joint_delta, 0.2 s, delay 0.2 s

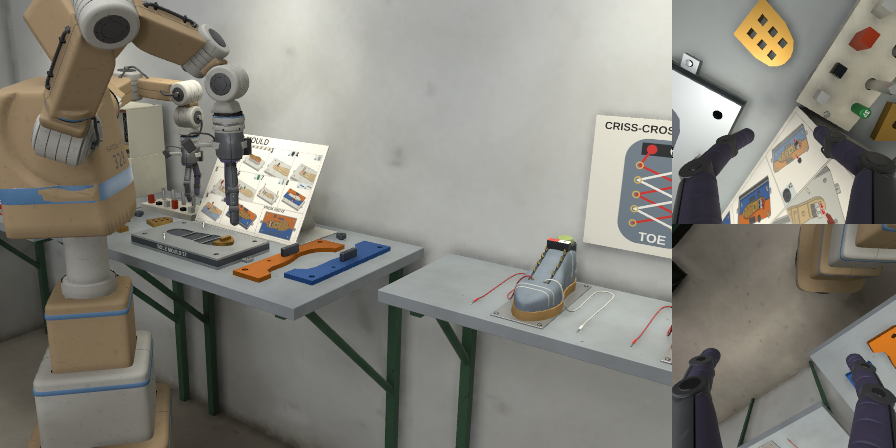R joints -19 145 27 119 -56 40 66, 327 -343 256, 0 0 -100, 0 100 0, 126, tips 0 -74 146, 0 74 147. L joints 140 83 -142 123 -84 4 21, 256 468 94, 1 -1 -100, 29 96 -1, 60, tips 0 38 146, 0 -39 146. Torso joints 528. Base. Camera 256 -1639 593, 20 94 -28, 98 -21 0

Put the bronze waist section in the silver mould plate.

R501502500499499502499500 L429474498202548523128499i500500500 T499 B500500500
